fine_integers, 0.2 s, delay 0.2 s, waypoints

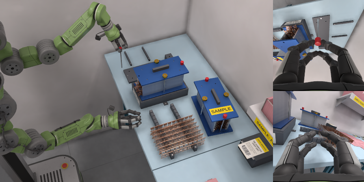R 612 -131 70, 96 -27 4, -27 -90 33, 11, tips 19 -14 146, 18 14 146, -18 14 147, -18 -13 147. L 654 211 251, 41 -7 -91, 17 99 0, 12, tips 19 12 146, 18 -16 146, -18 -6 146, -18 4 146. Base. Camera 354 -950 1278, 20 62 -76, 94 -33 -3
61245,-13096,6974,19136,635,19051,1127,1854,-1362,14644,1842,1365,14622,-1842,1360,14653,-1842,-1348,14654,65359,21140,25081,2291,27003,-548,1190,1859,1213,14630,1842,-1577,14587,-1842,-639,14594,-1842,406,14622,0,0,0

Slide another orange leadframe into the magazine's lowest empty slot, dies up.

62214,-19981,4481,20345,-3384,20222,1131,1854,-1309,14652,1842,1236,14615,-1842,1316,14659,-1842,-1350,14643,65443,21102,25043,2142,27100,-538,0,1905,-89,14034,1642,236,13870,-1842,1201,13648,-1842,-1521,13559,30,10,0
